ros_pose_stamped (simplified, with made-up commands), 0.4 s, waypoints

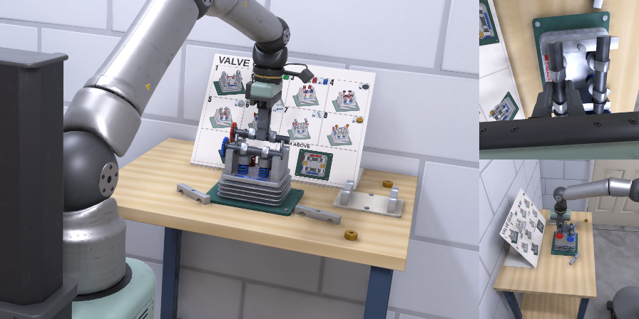R 675 -118 142, 0 0 -100, -100 -1 0, 17. Camera -808 -461 545, 92 24 -29, 28 -96 8
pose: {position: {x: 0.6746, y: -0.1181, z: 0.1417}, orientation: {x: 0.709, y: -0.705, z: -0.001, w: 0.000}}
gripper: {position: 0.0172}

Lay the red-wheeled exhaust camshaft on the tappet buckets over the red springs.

pose: {position: {x: 0.6746, y: -0.1185, z: 0.1380}, orientation: {x: 0.710, y: -0.704, z: -0.001, w: -0.001}}
gripper: {position: 0.0003}
